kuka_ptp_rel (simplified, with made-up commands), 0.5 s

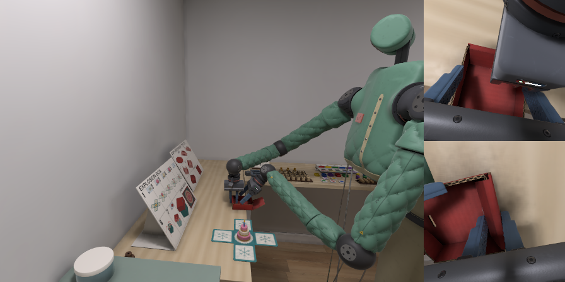R joints 40 38 -62 101 53 -91 -40, 698 -175 871, -1 -1 -100, 100 5 -1, 22. L joints 18 3 -55 103 -18 -88 56, 652 -164 901, 65 3 -76, 5 -100 0, 88. Torso joints 882. Base. Camera 696 942 1457, 11 -97 -20, -99 -12 0

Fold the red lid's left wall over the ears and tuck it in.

R: PTP_REL {A1 -0.19, A2 0.21, A3 0.19, A4 0.16, A5 0.18, A6 0.36, A7 -0.11}
R: GRIP(6.3)
L: GRIP(88.0)
